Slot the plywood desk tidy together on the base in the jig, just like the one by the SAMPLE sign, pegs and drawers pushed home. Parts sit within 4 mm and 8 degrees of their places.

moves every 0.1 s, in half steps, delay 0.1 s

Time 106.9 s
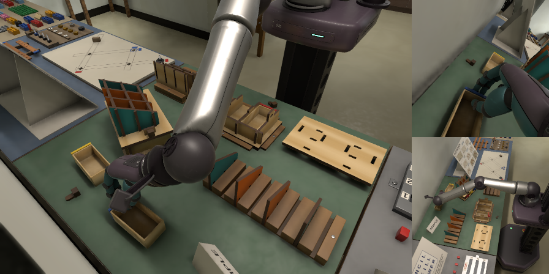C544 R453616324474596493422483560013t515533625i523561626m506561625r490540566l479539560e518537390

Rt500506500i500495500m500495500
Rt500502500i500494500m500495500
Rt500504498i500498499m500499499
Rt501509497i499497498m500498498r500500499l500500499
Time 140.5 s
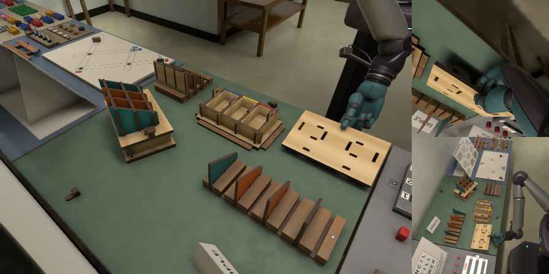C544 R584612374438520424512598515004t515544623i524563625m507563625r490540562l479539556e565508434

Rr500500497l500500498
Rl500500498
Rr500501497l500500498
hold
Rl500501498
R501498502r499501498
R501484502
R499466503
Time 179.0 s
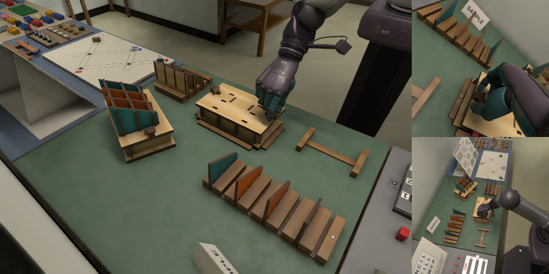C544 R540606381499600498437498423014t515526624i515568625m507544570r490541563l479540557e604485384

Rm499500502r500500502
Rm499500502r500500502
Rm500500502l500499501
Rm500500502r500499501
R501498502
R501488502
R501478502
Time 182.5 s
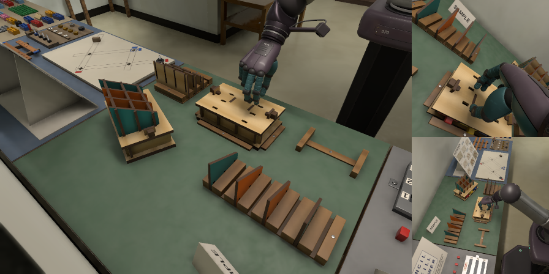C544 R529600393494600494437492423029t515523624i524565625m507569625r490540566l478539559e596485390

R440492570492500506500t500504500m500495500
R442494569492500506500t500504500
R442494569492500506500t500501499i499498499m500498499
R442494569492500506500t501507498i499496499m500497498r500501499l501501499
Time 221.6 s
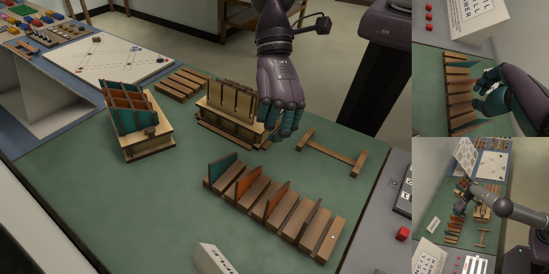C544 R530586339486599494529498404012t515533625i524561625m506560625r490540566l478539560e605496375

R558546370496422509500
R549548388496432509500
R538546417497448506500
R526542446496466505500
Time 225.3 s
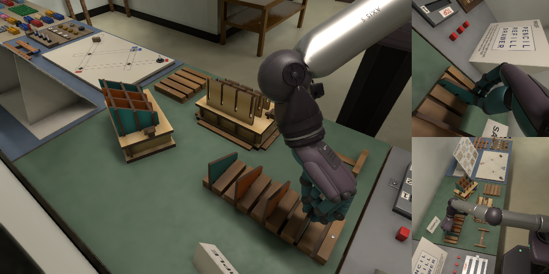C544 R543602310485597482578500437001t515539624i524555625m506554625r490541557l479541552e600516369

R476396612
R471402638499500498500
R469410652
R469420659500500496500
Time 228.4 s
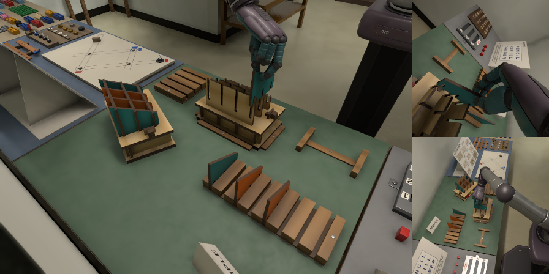C544 R528576379490597479580496440001t515539624i523555626m506554625r490543556l478542551e588493389

R503510501
R502512499
R500514500
R501514502
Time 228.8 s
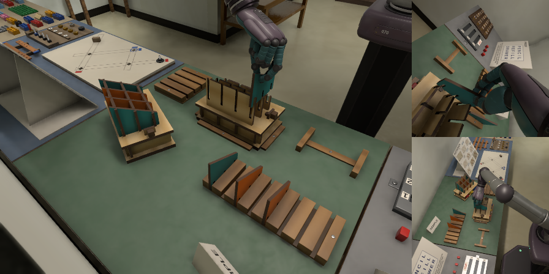C544 R528577379491598481580496440001t515539624i523555626m506554625r490543556l478542551e588494389

R501514502
R501514502
R501514502
R501514502
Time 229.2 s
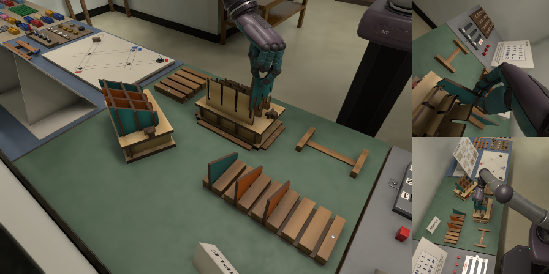C544 R528580379491598481580496440001t515539624i523555626m506554625r490543556l478542551e587496388

R501514502
R501514502
R501514502
R503514501
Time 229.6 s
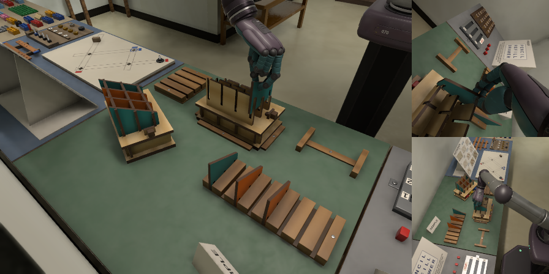C544 R528582379491598481580496440001t515539624i523555626m506554625r490543556l478542551e587497388

R503516501
R503516501
R501514502
R501512502
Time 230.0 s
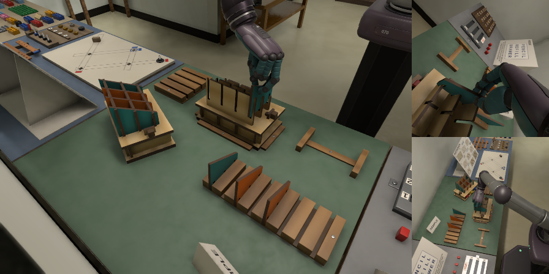C544 R528585379491598481580496440001t515539624i523555626m506554625r490543556l478542551e586498388

R501508502
R501506502
R501506502
R501506502
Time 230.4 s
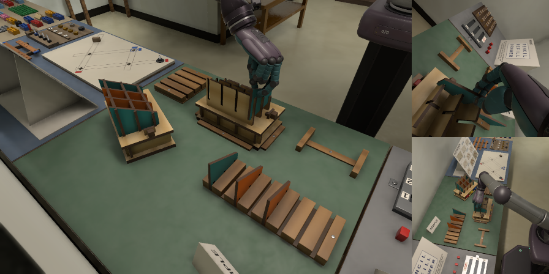C544 R528587379491598481580496440001t515539624i523554626m506554625r490543556l478542551e585499388

R501508502
R501508502
R501510502
R501512502
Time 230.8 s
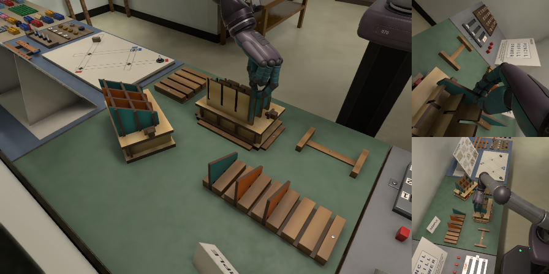C544 R528588379491598481580496440001t515539624i523554626m506554625r490543556l478542551e585500387

R503514501
R503514501
R503512501
R501510502
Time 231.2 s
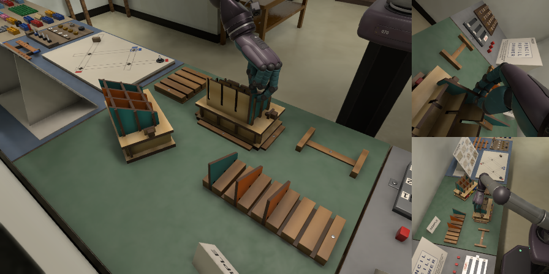C544 R528590379491598481580496440001t515539624i523554626m506554625r490543556l478542551e585501387

hold
hold
hold
hold
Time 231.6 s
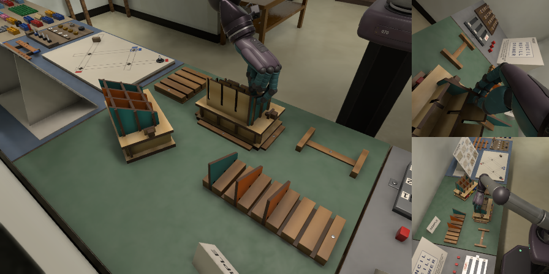C544 R528592379491598481580496440001t515539624i523554626m506554625r490543556l478542551e584502387

R503502501
R503504501t501514495i499491496m500493496
Rt500505499i500497499m500498499
Rt500499500i500501500m500501500
Rt500497500i500503500m500503500
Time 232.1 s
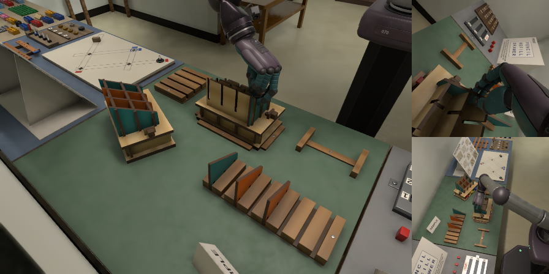C544 R528592379491598481580496440002t515538625i524555626m506555625r490543556l478542551e584502387

Rt500496500i500505500m500505500
hold
Rt500498500i499504500r500499501l500499501
Ri500502500r500498504l501498503
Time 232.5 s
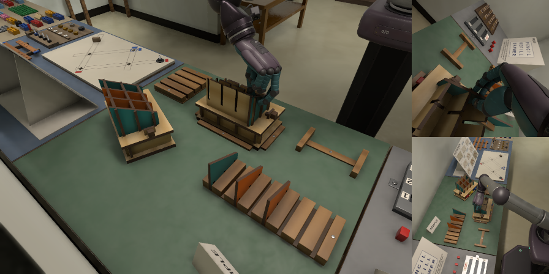C544 R528592379491598481580496440011t514534625i524560626m506559625r490543556l478542551e584502387

Rl501497504
Rr500499507l500499504
Ri500499500r500499505l500499503
Rr500499504
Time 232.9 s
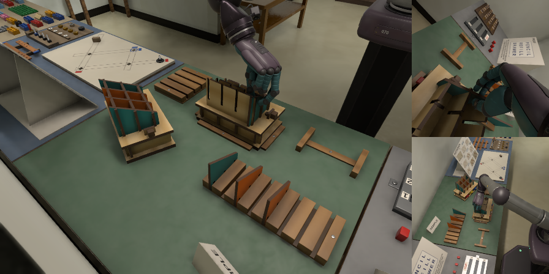C544 R528592379491598481580496440012t515533625i524561626m506560625r490541562l478540555e584502387

Rr500500502l500500502
Rr500500502l501500502
hold
R501496502l501500502
R501478502
R501458497l500500501
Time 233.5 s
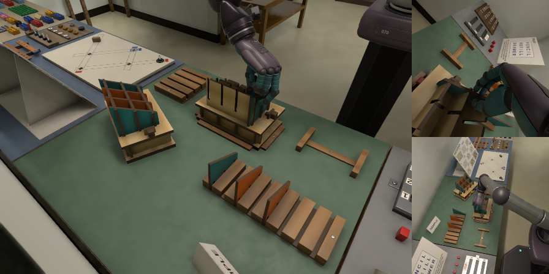C544 R528592379491598481580496440011t515533625i523560626m506560625r490540566l479539559e584502387

R503434476
R504422448499502503500
R504434405
R505458368499504503500
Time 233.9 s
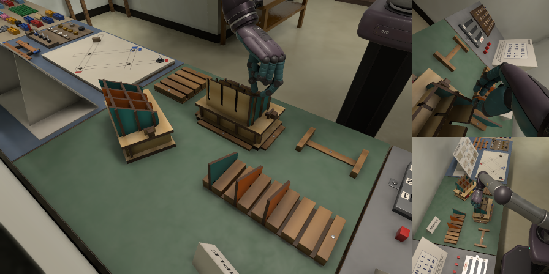C544 R528583375490598481580496440011t515533625i523560626m506560625r490540566l479539559e587498387

R507492342501504502500
R509518333502504504500
R510540330
R510556334500502504500
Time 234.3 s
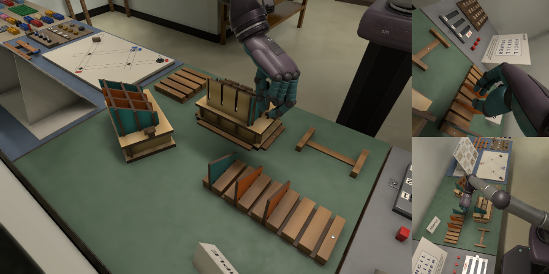C544 R528581350489598482579498438011t515533625i523560626m506560625r490540566l479539559e592499382

R508570349497502504500
R509576367497504504500
R507572401
R505560436
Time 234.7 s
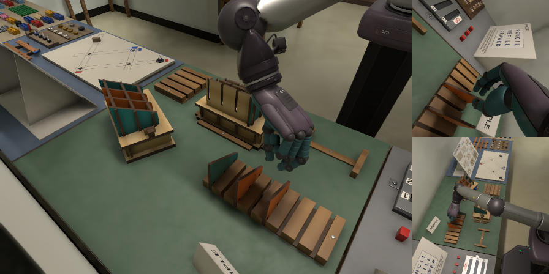C544 R530592326487598483578499437011t515533625i523560626m506560625r490540566l479539559e591510376

R502540470
hold
hold
hold
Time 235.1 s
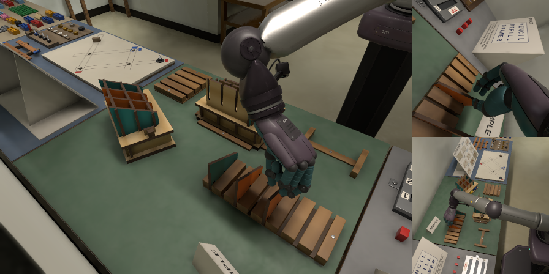C544 R530598320486597482577499437011t515533625i523560626m506560625r490540566l479539559e590517374

hold
R501516502
R499530503
R499542503
R499540503
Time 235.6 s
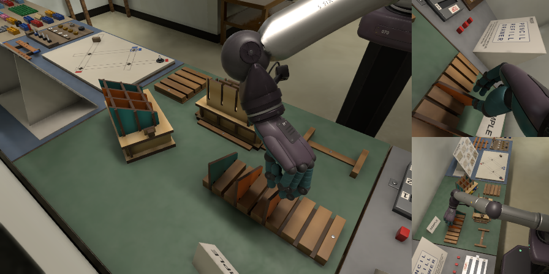C544 R530600320486597482577499437011t515533625i523560626m506560625r490540566l479539559e590519374

R501528502
R501516502
hold
Rt500506500i500494500m500495500
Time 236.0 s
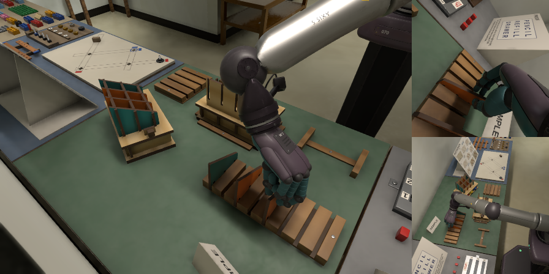C544 R530606320486597482577499437011t515533625i523560626m506560625r490540566l479539559e589522374

hold
Rt500506500i500494500m500495500
Rt500501500m500494500
Rt501508497i499495498m500497498
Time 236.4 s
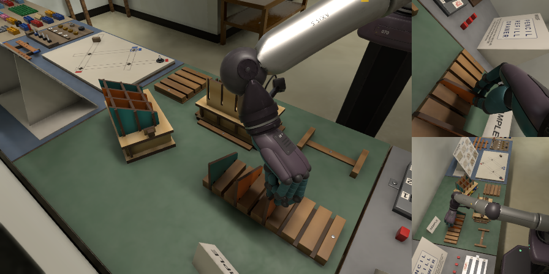C544 R530606320486597482577499437004t515537625i524556626m506556626r490540566l479539559e589522374

Rt502516494i498492497m500494496r500500497l500500498
Rt503523491i498491496m499493495l501500497
Rr500500497
Ri498489496m499491496r500500497l501501497
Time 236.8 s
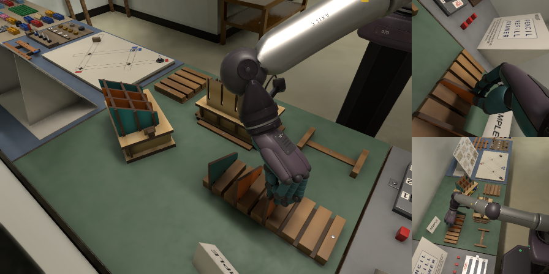C544 R530606320486597482577499437001t515538624i524554626m506555625r490540564l479539558e589522374

Rr500500497
Rr500500497l500500498
Rm500491495r500500497l500500498
hold
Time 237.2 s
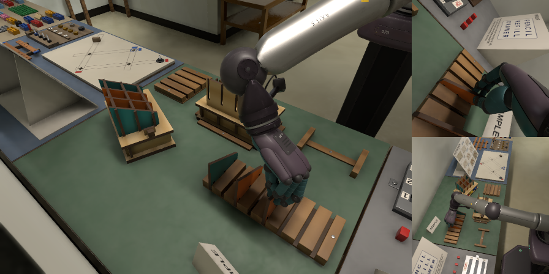C544 R530606320486597482577499437001t515539624i524554626m505554625r490540560l479540555e589522374

R501496502r500501498l500501498
R501482502
R500462504
R499442516r499501499l500501499
R497426533
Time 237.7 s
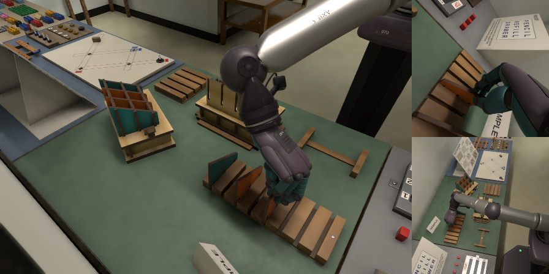C544 R530604320486597482577499437001t515539624i524554626m506554625r490541558l479541552e589521374

R492412563
R487400591r500501499
R483396613499500498500
R480398626
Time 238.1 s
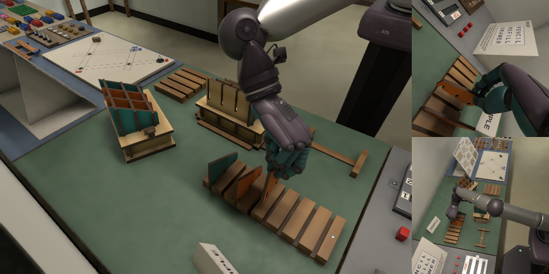C544 R529591328486597482577499437001t515538624i524554626m506554625r490542557l478542551e591511376

R480402633
R480406637501498497500
R481412644500500496500
R478420647
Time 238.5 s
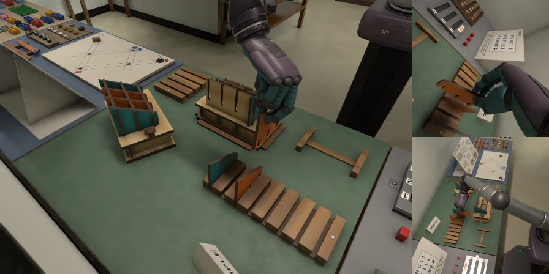C544 R525576348486597481577499437001t515539624i524554626m506554625r490542556l478542551e591499382

R478434652498500496500
R477450650
R481480635e465478557
R485508609501500497500e464492548
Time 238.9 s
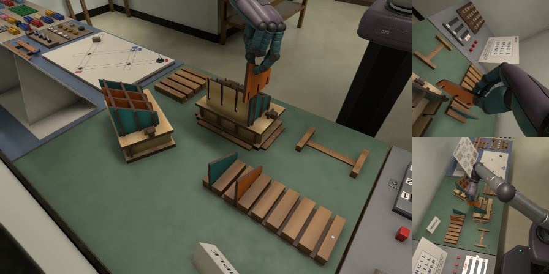C544 R522564371488597480578497437001t515539624i524554626m506554625r490542556l478542551e588491391

R492530574e468506530
R496540543
R499532519i497489495m500492496r500501499
hold
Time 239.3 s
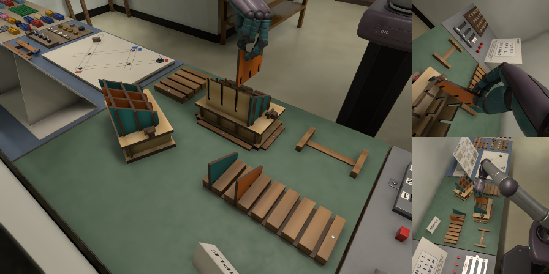C544 R520567385489597480577496437001t515539624i524554626m506554625r490542556l478542551e584491397

R502506504
hold
hold
hold
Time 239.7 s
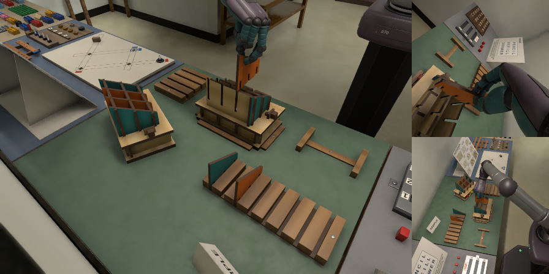C544 R519570386489597480577496437001t515539624i524553625m507555625r490543556l478542551e583492397

R500500500500504500500
R500504500501510502500
R500514500
R501522502
R501528502500504500500
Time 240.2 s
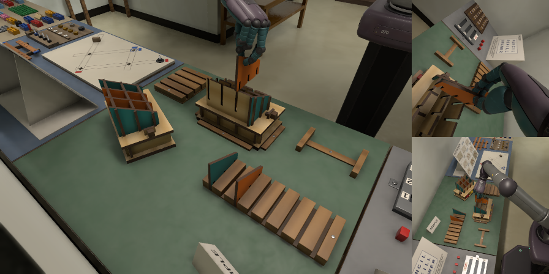C544 R519570386488597481576496435001t515539624i524553625m507555625r490543556l478542551e583492396

R503530501
R503522501
hold
hold
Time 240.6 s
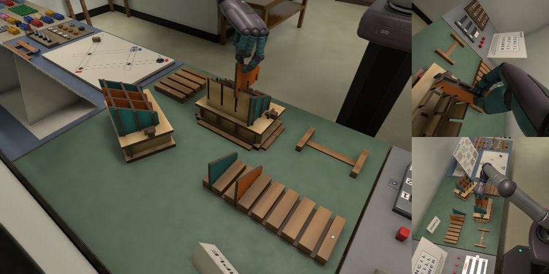C544 R519575386488598481574497433001t515539624i524553625m507555625r490543556l478542551e582493396

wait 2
R501500502
R501504502
R501508502
R500512500
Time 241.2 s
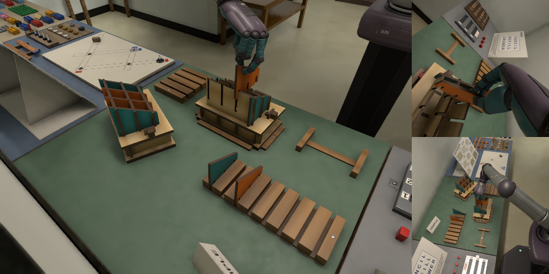C544 R519576386488598482574497433001t515539624i524553625m507555625r490543556l478542551e582494395

R501514502
R503514501
R503514501
R503514501
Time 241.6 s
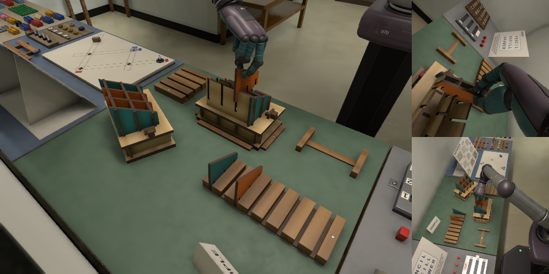C544 R519578386488598481574497433001t515539624i524553625m507555625r490543556l478542551e582495395

R501514502
R501514502
R501514502
R503514501
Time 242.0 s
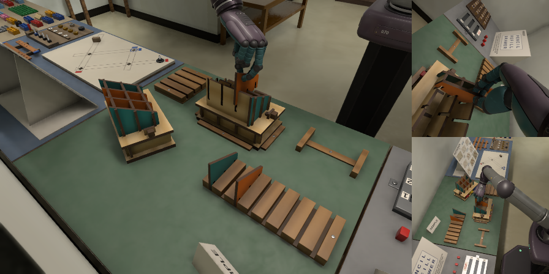C544 R519581386488598482574497433001t515539624i524553625m507555625r490543556l478542551e581496395

R503514501
R503514501t504521492i497490496
R501514502
R501514502
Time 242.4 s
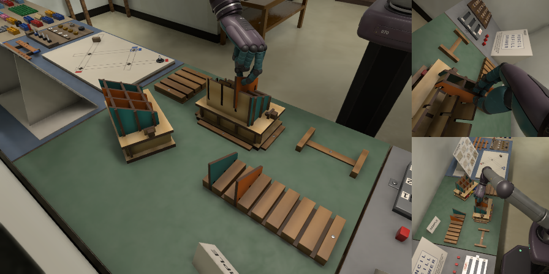C544 R519583386488597482574497433001t515539624i524554625m507555625r490543556l478542551e580497395

R501514502
R502512499
R502510499
R503508501
